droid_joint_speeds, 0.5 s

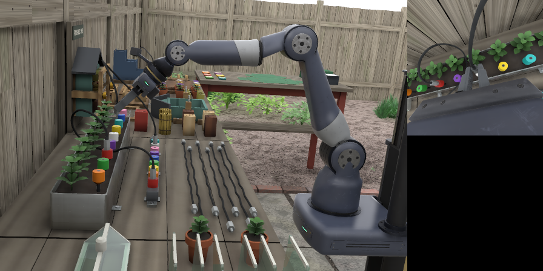R joints 2 34 59 3 42 -2, 728 -15 201, 70 1 -72, -1 -100 -2, 15. Torso joints 388. Base. Camera 626 1259 472, -11 -96 -26, -99 9 7

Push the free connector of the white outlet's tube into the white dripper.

[0.00, 0.05, 0.04, 0.00, -0.09, 0.00, 1.00, 0.000, 0.000, 0.000, 0.000]
